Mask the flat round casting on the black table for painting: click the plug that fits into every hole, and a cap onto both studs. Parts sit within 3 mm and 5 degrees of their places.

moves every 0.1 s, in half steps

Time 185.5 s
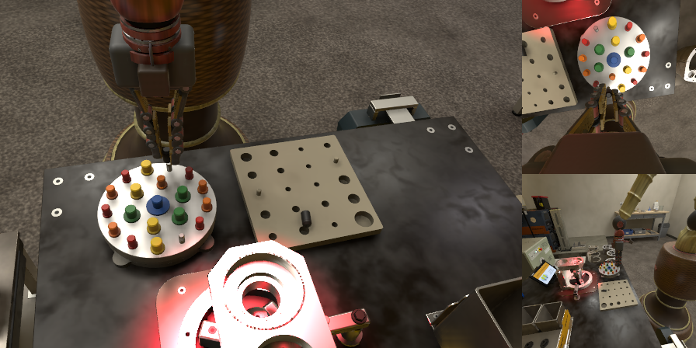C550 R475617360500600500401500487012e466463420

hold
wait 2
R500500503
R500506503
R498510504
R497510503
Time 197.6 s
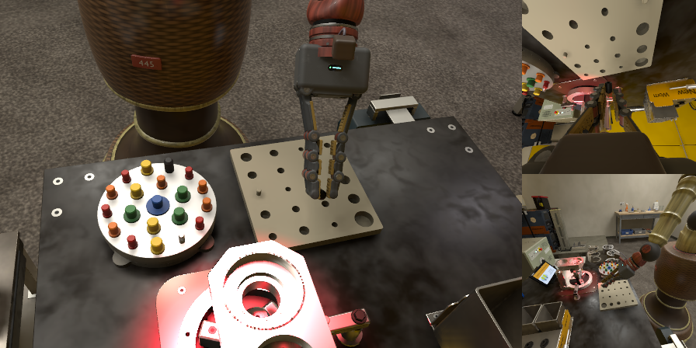C550 R530616344500569428600501500013e485490446

R503498510460502499500
R502500512460502499500
R503514510460504499500e556540474
R503528510460502499500e567558467
R503536510463502500500e567568465
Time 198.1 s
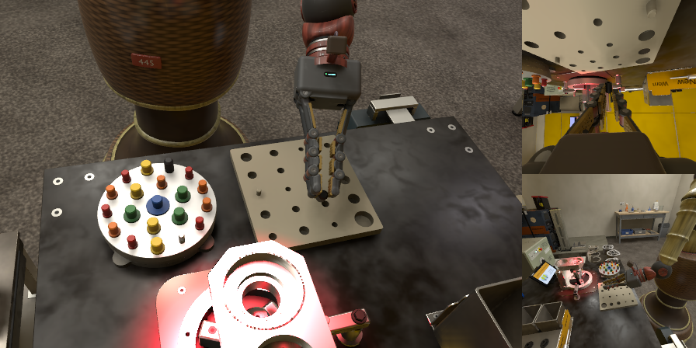C550 R531619346498542409600500498013e495500444

R499536508469502500500
R500520506479502500500e539552478
R498508504e527526482
Re517506486
R497500503
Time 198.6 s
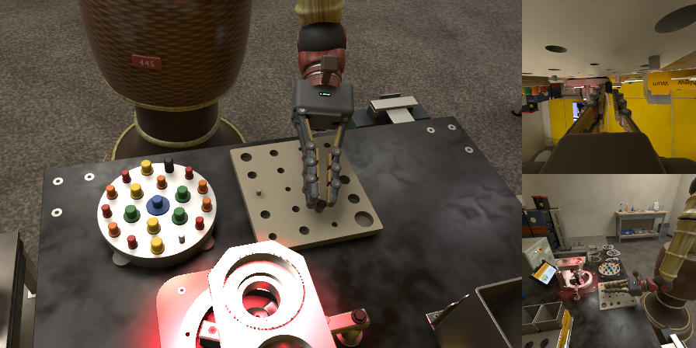C550 R531625347497528404600500496013e503509440

hold
R498498501
hold
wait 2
R498498501
R498502501
